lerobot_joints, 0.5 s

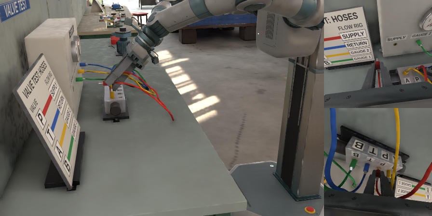R joints 90 8 -105 81 -133 55 75, 803 94 99, 67 22 -71, -31 95 0, 15. L joints 109 38 -122 97 -125 49 -101, 816 257 175, 71 1 -71, 1 -100 0, 15. Torso joints 680. Base. Camera 805 1400 526, -14 -92 -38, -99 16 -2
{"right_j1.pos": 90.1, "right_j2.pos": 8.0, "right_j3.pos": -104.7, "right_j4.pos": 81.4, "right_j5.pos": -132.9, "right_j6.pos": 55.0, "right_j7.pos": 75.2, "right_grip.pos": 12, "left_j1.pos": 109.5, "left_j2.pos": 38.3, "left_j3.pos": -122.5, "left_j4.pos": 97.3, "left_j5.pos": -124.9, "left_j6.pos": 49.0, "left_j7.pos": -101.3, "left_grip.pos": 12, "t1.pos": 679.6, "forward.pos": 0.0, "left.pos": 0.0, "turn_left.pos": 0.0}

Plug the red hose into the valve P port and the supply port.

{"right_j1.pos": 87.4, "right_j2.pos": 6.4, "right_j3.pos": -105.5, "right_j4.pos": 76.9, "right_j5.pos": -131.3, "right_j6.pos": 53.5, "right_j7.pos": 72.6, "right_grip.pos": 0, "left_j1.pos": 109.2, "left_j2.pos": 38.1, "left_j3.pos": -122.5, "left_j4.pos": 96.4, "left_j5.pos": -124.4, "left_j6.pos": 48.6, "left_j7.pos": -101.8, "left_grip.pos": 0, "t1.pos": 679.0, "forward.pos": 0.0, "left.pos": 0.1, "turn_left.pos": 0.0}
